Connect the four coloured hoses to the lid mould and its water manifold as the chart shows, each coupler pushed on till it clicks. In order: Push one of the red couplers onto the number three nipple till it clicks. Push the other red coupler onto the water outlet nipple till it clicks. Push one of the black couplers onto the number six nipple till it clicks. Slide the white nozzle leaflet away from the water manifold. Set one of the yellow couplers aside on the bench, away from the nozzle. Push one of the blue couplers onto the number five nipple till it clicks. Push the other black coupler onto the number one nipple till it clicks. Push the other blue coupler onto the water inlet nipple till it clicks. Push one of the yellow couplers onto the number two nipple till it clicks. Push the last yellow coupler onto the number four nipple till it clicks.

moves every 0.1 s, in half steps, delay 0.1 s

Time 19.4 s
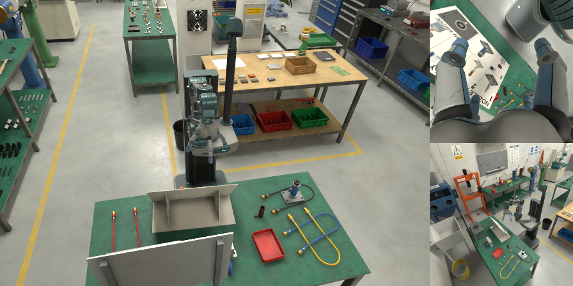C541 R497733509500600500598500520160t500407658i593500658m500593658r407500658e483688577

hold
B500500498
B501500491
B502500482
B502500472
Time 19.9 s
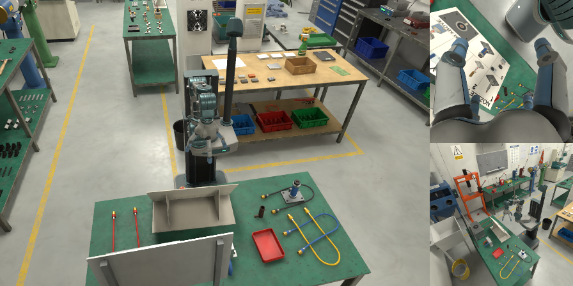C541 R495733509500600500598500518160t500407658i593500658m500593658r407500658e483688576

R498500500 B503500464
B504500457
B505500450
B506500443
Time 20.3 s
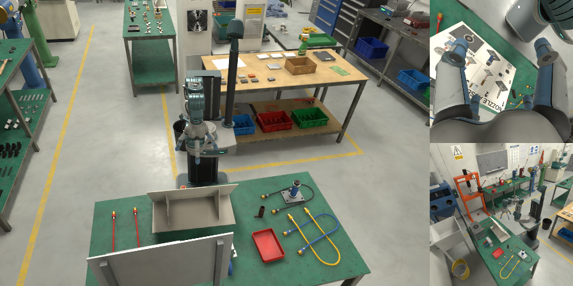C541 R482733508500600500600500507160t500407658i593500658m500593658r407500658e478688577

R498500500 B506500437
B506500432
B507500428
B507499424
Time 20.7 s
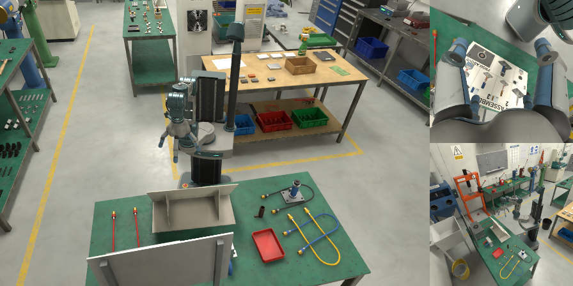C541 R460733509500600500599500487160t500407658i593500658m500593658r407500658e470688577

R500500498 B507499421
B508499419
B508499419
B508499419
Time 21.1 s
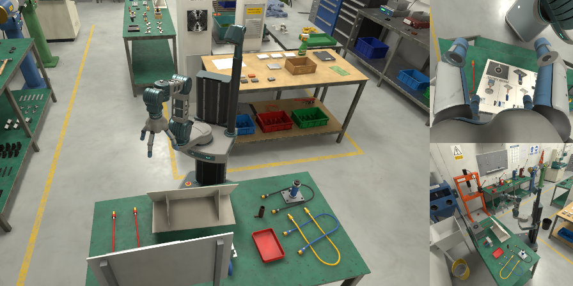C541 R434733517500600500593500464160t500407658i593500658m500593658r407500658e461688580

B507499421
B507499423
B507499426
B507499430
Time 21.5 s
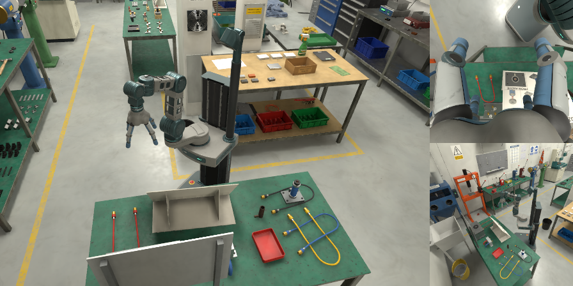C541 R412733530500600500582500442160t500407658i593500658m500593658r407500658e453688586

B506500436
B505500442
B505500448
B505500455
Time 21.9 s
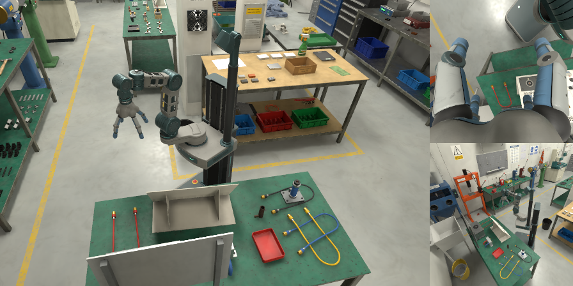C541 R395733547500600500568500426160t500407658i593500658m500593658r407500658e446688593

B504500463
R502500500 B502500471
B502500479
B501500487
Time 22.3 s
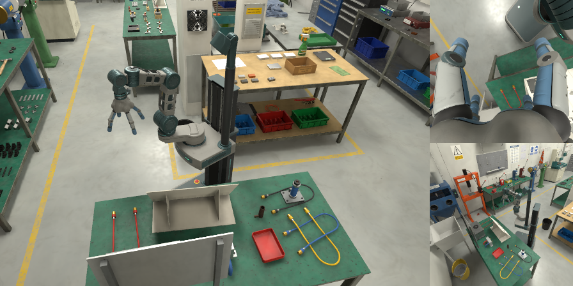C541 R389733554500600500561500421160t500407658i593500658m500593658r407500658e444688596

R499500496 B502500493
B508500489
B520499475
R496502499 B532499459
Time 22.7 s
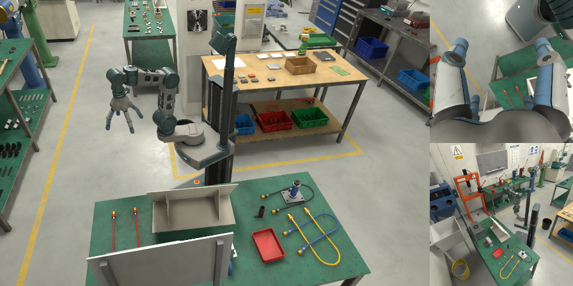C541 R385732556500600500558500418160t500407658i593500658m500593658r407500658e442688596

R494502501 B542498447
B548497438
B552497432
B553497434
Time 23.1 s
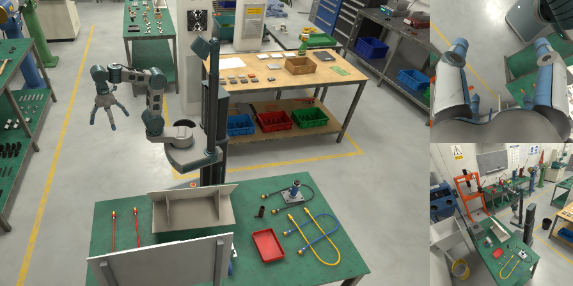C541 R361733565500600500543500410160t500407658i593500658m500593658r407500658e426688594

B550497436
B545497443
B536498455
B525499470
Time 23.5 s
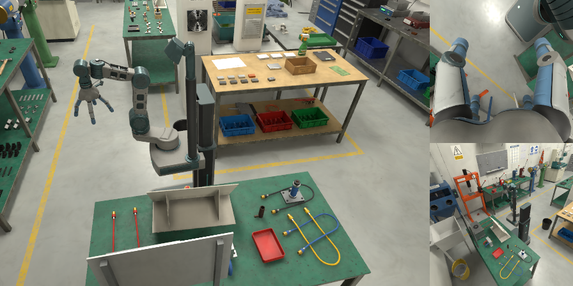C541 R337733578500600500525500403160t500407658i593500658m500593658r407500658e406688595

B513499485
R504498499
hold
hold
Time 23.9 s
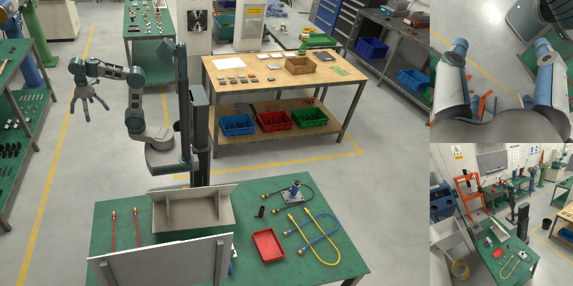C541 R332733581500600500521500402160t500407658i593500658m500593658r407500658e400688596

hold
hold
hold
B500500500
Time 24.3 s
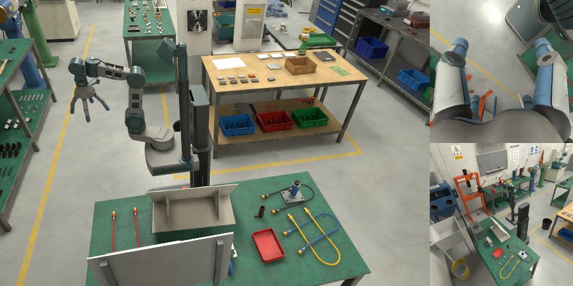C541 R332733581500600500521500402160t500407658i593500658m500593658r407500658e400688596

Re498500509
Re496498517
Rt500501500i499500500m500499500r501500500e495498520
R505504497500498500500t500512500i488500500m500488500r512500500
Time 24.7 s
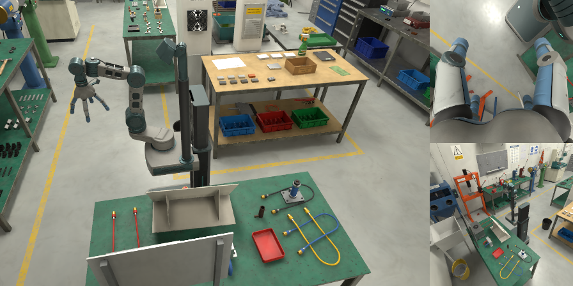C541 R332733581500600500521500402160t500407658i593500658m500593658r407500658e399688598

R514510488500492500500
R527518477500484500500t500511500i489500500m500489500r511500500
R545526464498476500500t500510499i490500499m500490499r510500499
R563532448498468500500t500511500i489500500m500489500r511500500
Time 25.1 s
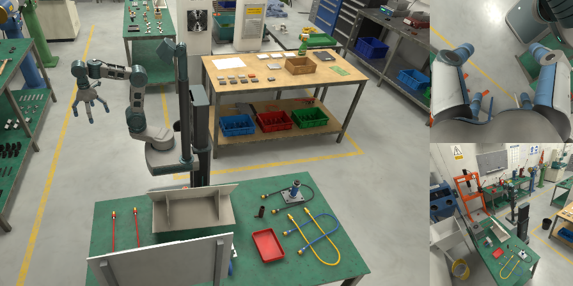C541 R336736578500600500529500404142t500420658i581500658m500581658r419500658e402689600

R579534434500460500500t500511500i489500500m500489500r511500500
R589532425500454500500t500512500i489500500m500489500r511500500
R594528422498454499500t500511500i489500500m500489500r511500500
R596524421498454499500t500511500i489500500m500489500r511500500e473520552
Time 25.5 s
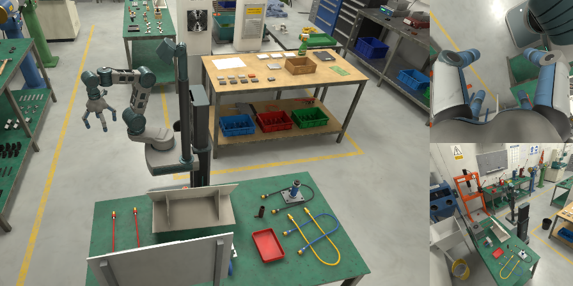C541 R353743564499600500556501417115t500434658i568500658m500568658r432500658e410692605

R598520419500452498500t500512500i489500500m500489500r511500500e439508552
R596518419500452498500t500512500i489500500m500489500r511500500e419502530
R595520417498452499500t500512500i488500500m500488500r512500500e410500501
R591516410498452499500t500512500i488500500m500488500r512500500e416494469
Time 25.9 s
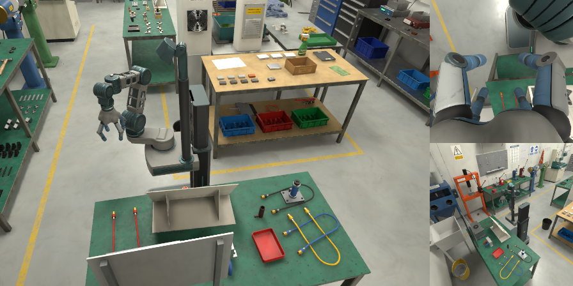C541 R373748546499600499581500441088t500448658i556500658m500556658r444500658e401695613

R584512407498452500500t500512500i488500500m500488500r512500500
R574506398498452500500t500513500i487500500m500487500r513500500
R562504390498452500500t500513500i487500500m500487500r513500500
R550502385498452500500t500511500i487500500m500487500r513500500
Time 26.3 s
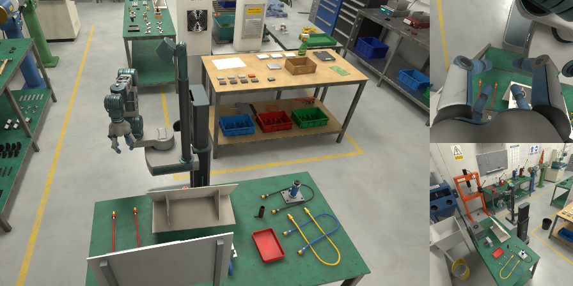C541 R390751526500600499596500473059t500463658i541500658m500542658r458500658e388692601

R543502380498454500500t500506500i488500500m500488500r512500500
R540502377498454499500t500503499i494500499m500494499r506500499
R540504375496454501500t500503499i497500499m500497499r503500499
R537506380496454501500t500505498i494500497m500494497r506500497
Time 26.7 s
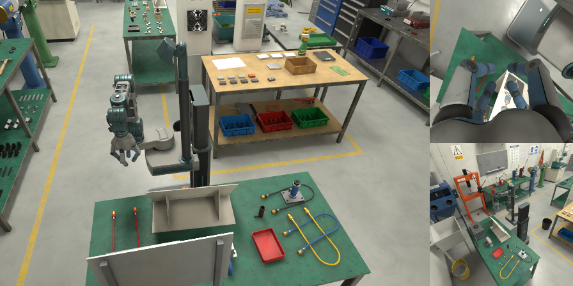C541 R399751501500600499600500507039t500472657i530500658m500530658r470500658e390687576

R536512386496454501500t500500501i498500500m500498500r502500500
R529526400496456501500t500499501
R523542418496458501500
R515562443498460500500
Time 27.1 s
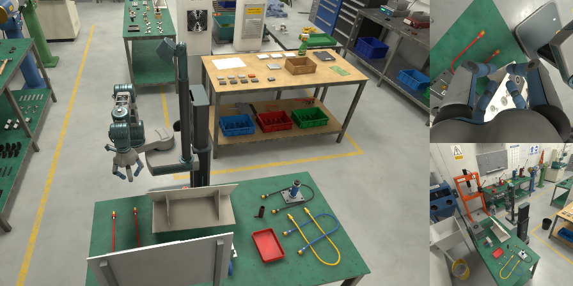C541 R407755478500600498592501540035t500473658i527500657m500527657r473500657e395688553

R509580461498462500500
R504592474496462501500
R503596479496462501500e499520471
R502598483498464500500
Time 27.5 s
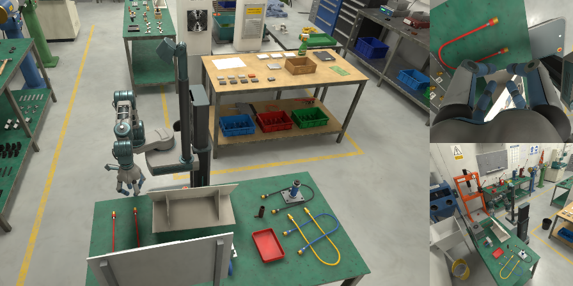C541 R409772470500600497576502565036t500473658i528500657m500528657r472500657e397690542

R500598484498466500500
R501590485496468501500
R501576487498472500500
R498556492498480500500
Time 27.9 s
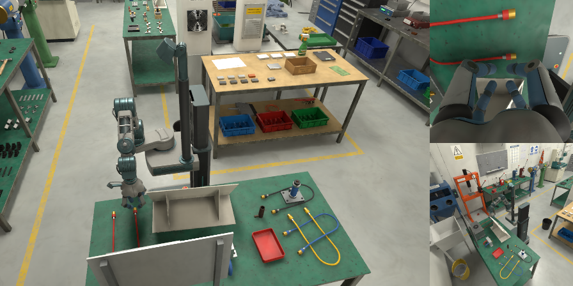C541 R410792467500600496558503582036t500473658i528500657m500528657r472500657e399695534

R499538494498488500500
R500520498498494499500
hold
R498500499
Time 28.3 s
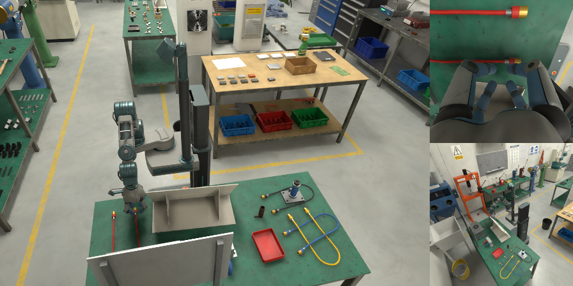C541 R411799465500600495551504586036t500473658i528500657m500528657r472500657e399698530

R498500500500500500500
hold
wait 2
R498506499502500501500
R493516498504500501500
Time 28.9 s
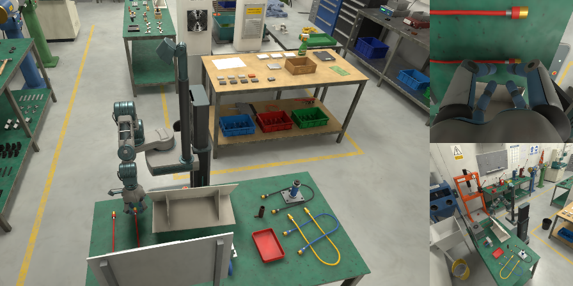C541 R410799465500600496550504586036t500473658i528500657m500528657r472500657e399698530

R488532495506498501500
R486542493508498500500
R488544495
R493538496504500501500
